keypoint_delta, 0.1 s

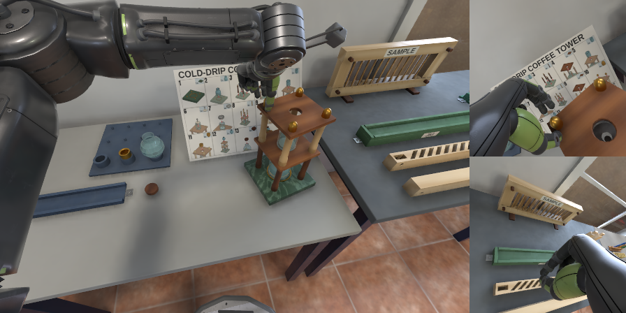R 490 210 410, 0 100 -1, 37 1 93, 0, tips 14 41 123, 18 52 125, 7 44 68, -10 41 61, -22 40 55. L 70 298 445, 10 99 12, 25 9 -96, 36, tips 15 -19 124, 24 -71 126, 6 -70 125, -10 -40 66, -21 -39 60. Base. Camera 1303, 0 75 66, 100 0 0

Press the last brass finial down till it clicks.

R500500500t501503499i500498499m500500500r500500500l500500500 L500502504501501495499500504t500503500i500500500m500500500r500500499l500500500 B500500500
